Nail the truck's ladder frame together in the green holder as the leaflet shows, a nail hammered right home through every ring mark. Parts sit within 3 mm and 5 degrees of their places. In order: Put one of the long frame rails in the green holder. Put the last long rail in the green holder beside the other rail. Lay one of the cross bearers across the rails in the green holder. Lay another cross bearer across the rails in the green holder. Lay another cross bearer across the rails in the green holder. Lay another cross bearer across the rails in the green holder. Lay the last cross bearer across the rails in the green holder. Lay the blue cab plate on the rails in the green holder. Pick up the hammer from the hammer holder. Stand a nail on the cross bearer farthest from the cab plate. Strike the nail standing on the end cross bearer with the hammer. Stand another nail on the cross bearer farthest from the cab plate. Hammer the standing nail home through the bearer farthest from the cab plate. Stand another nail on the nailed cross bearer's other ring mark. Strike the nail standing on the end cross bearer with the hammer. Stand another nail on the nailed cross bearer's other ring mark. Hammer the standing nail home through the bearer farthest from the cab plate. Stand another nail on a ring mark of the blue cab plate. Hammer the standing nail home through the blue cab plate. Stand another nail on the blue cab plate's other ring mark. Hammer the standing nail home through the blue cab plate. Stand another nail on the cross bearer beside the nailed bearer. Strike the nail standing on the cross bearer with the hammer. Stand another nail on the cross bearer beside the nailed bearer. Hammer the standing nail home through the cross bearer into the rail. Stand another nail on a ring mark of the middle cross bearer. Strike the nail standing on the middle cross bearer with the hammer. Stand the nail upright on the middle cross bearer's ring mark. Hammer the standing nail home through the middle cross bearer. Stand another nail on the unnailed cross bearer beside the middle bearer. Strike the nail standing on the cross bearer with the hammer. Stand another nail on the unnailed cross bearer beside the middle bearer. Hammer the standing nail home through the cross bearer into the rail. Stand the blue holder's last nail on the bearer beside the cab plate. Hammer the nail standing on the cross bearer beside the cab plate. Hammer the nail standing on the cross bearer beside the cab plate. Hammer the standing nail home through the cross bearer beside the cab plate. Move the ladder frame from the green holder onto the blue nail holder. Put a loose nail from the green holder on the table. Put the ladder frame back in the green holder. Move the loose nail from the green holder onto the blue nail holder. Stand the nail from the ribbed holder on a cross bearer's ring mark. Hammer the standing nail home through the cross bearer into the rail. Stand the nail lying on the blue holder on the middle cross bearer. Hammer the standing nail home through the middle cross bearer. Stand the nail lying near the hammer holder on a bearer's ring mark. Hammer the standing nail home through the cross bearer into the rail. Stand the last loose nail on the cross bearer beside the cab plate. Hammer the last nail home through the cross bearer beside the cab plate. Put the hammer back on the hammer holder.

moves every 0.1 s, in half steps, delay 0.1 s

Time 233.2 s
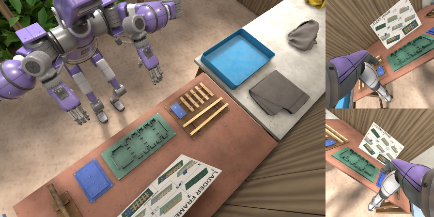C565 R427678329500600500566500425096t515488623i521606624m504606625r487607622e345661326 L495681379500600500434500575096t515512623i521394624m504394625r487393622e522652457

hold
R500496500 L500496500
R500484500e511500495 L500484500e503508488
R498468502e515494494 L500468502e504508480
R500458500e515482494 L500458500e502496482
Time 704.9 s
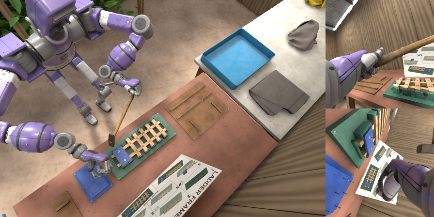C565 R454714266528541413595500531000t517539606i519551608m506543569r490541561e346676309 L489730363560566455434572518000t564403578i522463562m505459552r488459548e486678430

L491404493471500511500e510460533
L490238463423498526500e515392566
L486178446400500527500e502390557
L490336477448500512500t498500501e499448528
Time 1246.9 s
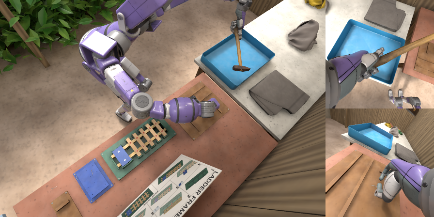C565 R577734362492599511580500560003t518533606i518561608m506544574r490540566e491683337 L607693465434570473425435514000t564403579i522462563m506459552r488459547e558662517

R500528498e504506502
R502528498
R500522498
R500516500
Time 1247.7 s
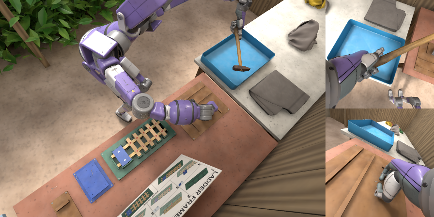C565 R578742362492599511580500560003t518534606i518560608m506544574r490540566e491686338 L607693465434570473425435514000t564403579i522462563m506459552r488459547e558662517

hold
hold
Ri499500500
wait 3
Rt499499501
hold
Ri499501501
hold
hold
Rt500505500i500495500
Ri501495500
Ri501495500
Ri501495500
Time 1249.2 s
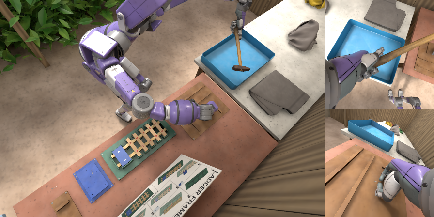C565 R578742362492599511580500560000t517537606i519557608m506544574r490540566e491686338 L607693465434570473425435514000t564403579i522462563m506459552r488459547e558662517

Ri500495500
Rt500501500i500496500
Rt500503500
Rt500504500
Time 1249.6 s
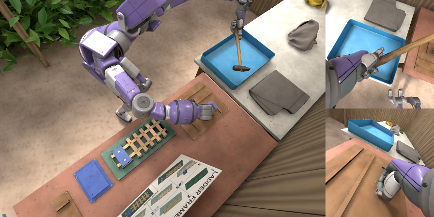C565 R578742362492599511580500560000t517539606i519552608m506544574r490540566e491686338 L607693465434570473425435514000t564403579i522462563m506459552r488459547e558662517

hold
Rt501501499i501498499r500500499
Rt501502498i501495497m500500497r500500497
hold
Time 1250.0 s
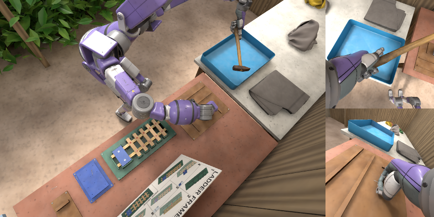C565 R578742362492599511580500560000t517541606i519552608m506544574r490540566e491686338 L607693465434570473425435514000t564403579i522462563m506459552r488459547e558662517

R500500500m500500497r500500497
Ri501496498m500500497r500500497
Rm500500497
Rt500502499i500498499m500500497r500500497
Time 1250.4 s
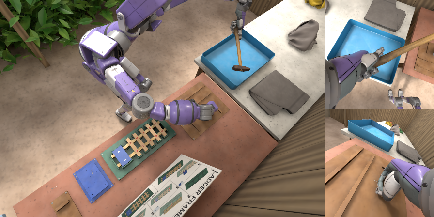C565 R578742362492599511580500560000t518540606i520551608m506544570r490540562e491686338 L607693465434570473425435514000t564403579i522462563m506459552r488459547e558662517

Rm500500497r500501498
R500502500m500500499
Rr500501500
hold
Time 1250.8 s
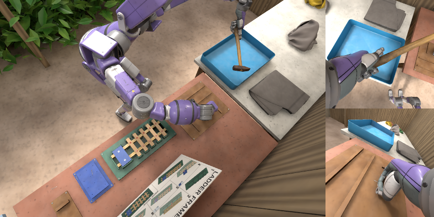C565 R578742362492599511580500560000t517540606i519551608m506544567r490541560e491686338 L607693465434570473425435514000t564403579i522462563m506459552r488459547e558662517

hold
R500494500
R500486500
R500476500t501503499i501497499m500500499r500500499
R500470502t500502499i500498499
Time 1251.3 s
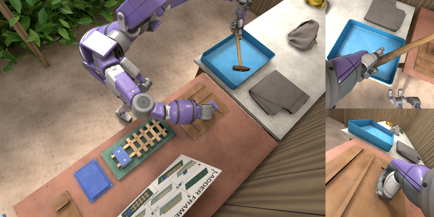C565 R578740362492599511580500560000t517540606i519551608m506544567r490542560e491685338 L607693465434570473425435514000t564403579i522462563m506459552r488459547e558662517

R500468502m500500501r500500501
R500470500m500500501r500500501
R500480498
R498494500
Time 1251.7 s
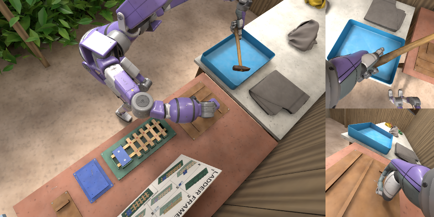C565 R578734362492599511580500560000t517540606i519551608m507544567r490542560e491682338 L607693465434570473425435514000t564403579i522462563m506459552r488459547e558662517

hold
hold
R496486498500506500500
R493470493500512500500
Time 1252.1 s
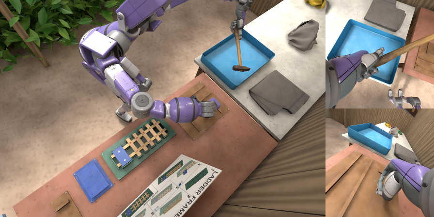C565 R578733362492599511580500560000t517540606i519551608m507544567r490542560e490682337 L607693465434570473425435514000t564403579i522462563m505459552r488459547e558662517

R489460491500518500500
R487458491500520500500e476466483
R489462491500516500500e481466488
R492474495500510500500
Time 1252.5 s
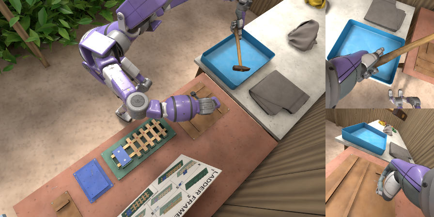C565 R575725360493599512587500549000t517540606i519551608m507544567r490542560e485675334 L607693465434570473425435514000t564403579i522462563m506459552r488459547e558662517

R496486498500506500500
hold
hold
hold
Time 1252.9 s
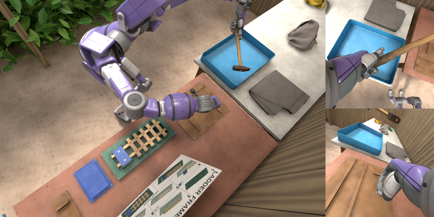C565 R575722359494599512589500545000t517540606i519551608m507544567r490542560e484674333 L607693465434570473425435514000t564403579i522462563m506459552r488459547e558662517

B499499499
B495495498
B490490496
R496498500 B484485494
B479481491
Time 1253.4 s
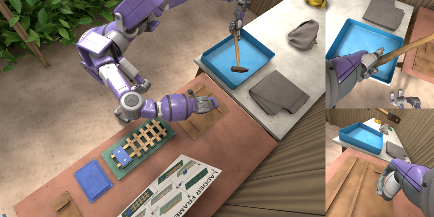C565 R569722357494599512590500545000t517540606i519551608m507544567r490542560e478674332 L603693462433570474426435515000t564403579i522462563m506459552r488459547e553662514

B474477490
B470472488
B467469487
B465467485
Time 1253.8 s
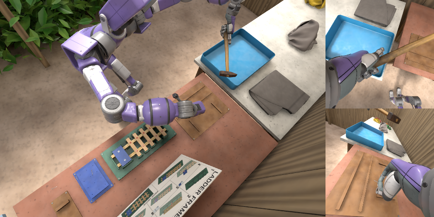C565 R548722349494599513591500541000t517540606i519551608m507544567r490542560e457674327 L586693452433570476426435517000t564403579i522462563m506459552r488459547e539662507

B462466485
B460464484
B460464484
B461464484
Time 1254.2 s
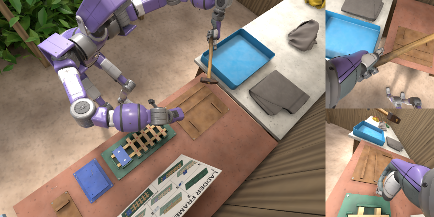C565 R521722339495599513593500537000t517540606i519551608m507544567r490542560e428674322 L563693441432570480427435521000t564403579i522462563m505459552r488459547e519662497

B462465484
B463466485
B466469486
B469472488
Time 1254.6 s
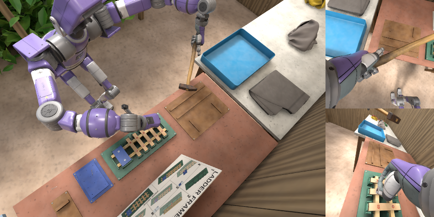C565 R494722331496599513595500533000t517540606i519551608m507544567r490542560e401674318 L541692431431570483428435524000t564403579i522462563m506459552r488459547e500662489

B473476489
B478479490
B483483492
B488488495
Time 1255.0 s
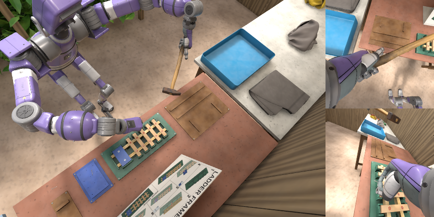C565 R477722327496599513595500530000t517540606i519551608m507544567r490542560e384674316 L527692425430570485429435526000t564403579i522462563m505459552r488459547e487662485

B493494498
hold
hold
hold
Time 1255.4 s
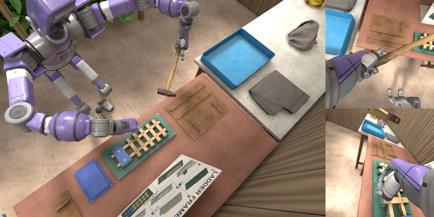C565 R475722326496599513596500530000t517540606i519551608m507544567r490542560e381674316 L525693424430570485429435526000t564403579i522462563m506459552r488459547e485662484

hold
hold
hold
hold
R503498494490500497500 L498512486
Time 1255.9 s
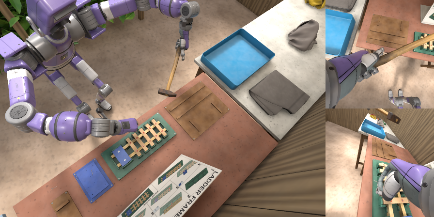C565 R475722326496599513596500530000t517540606i519551608m507544567r490542560e381674316 L525693424430570485429435526000t564403579i522462563m506459552r488459547e485662484

R507494487481500494500 L493528469
R512492479471500491500 L490536461
R513492477467500490500 L490536459496502500500
R513492475463500488500 L491538457
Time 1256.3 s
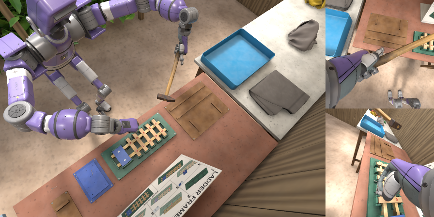C565 R477721322501600497596500530000t517540606i519551608m507544567r490542560e380671316 L524699418430570486429435527000t564403579i522462563m506459552r488459547e487665482

R513490475463500488500 L492538459
R513492475463498490500 L492538459
R515494475463498490500e499472506 L491540457
R515494475463500488500e503474506 L490538459496502500500
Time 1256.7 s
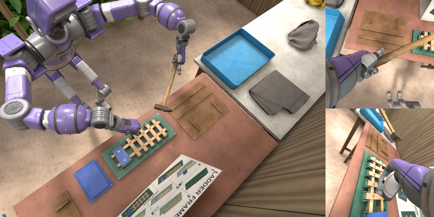C565 R480719316509595470595500530000t517540606i519551608m507544567r490542560e380666317 L522708409430570486429435527000t564403579i522462563m506459552r488459547e488667477

R513492475463500488500 L490538459e507508477
R513494475463500488500 L490538459
R515492475463500488500 L492534459494500499500
R515496475463500490500 L492534465
